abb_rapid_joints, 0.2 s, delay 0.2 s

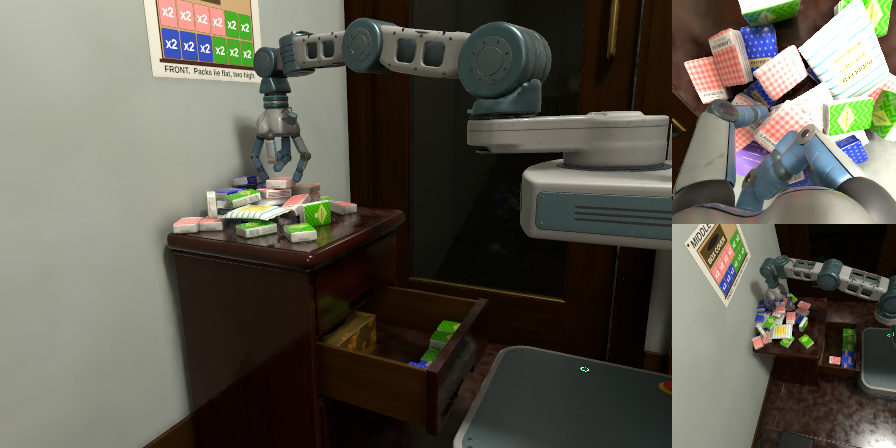R joints -18 28 70 27 -5 83 -19, 756 -41 657, 0 1 -100, 97 24 0, 63, tips 0 -41 158, -23 0 97, 0 41 158, 15 0 129. Torso joints 354. Base. Camera 45 853 793, 52 -83 -23, -85 -52 -4
MoveAbsJ [-17.7,28.4,70.1,27.4,-5.1,82.8,-19.5], vmax, fine, tool0;
g_MoveTo 62.6;
Set_thumb [0.0,-40.7,157.8];
Set_index [-22.8,0.0,96.8];
Set_middle [0.0,41.0,157.7];
Set_ring [14.9,0.0,129.4];
Set_torso [353.8];
Set_base [0.0,0.0,0.0];

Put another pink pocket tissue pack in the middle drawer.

MoveAbsJ [-18.7,29.4,70.8,27.8,-3.3,81.4,-21.2], vmax, fine, tool0;
g_MoveTo 62.5;
Set_index [-23.6,0.0,98.1];
Set_middle [0.0,40.8,158.0];
Set_ring [17.4,0.0,126.8];
